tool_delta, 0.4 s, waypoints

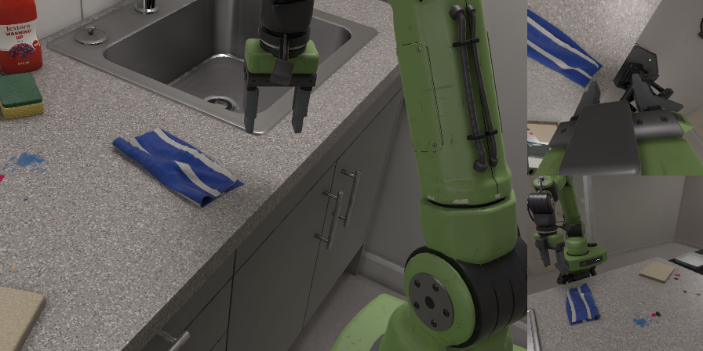R 66 538 816, 0 100 0, 99 0 15, 60. Camera 1565, 6 62 79, 100 -10 0

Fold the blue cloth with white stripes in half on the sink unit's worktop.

done
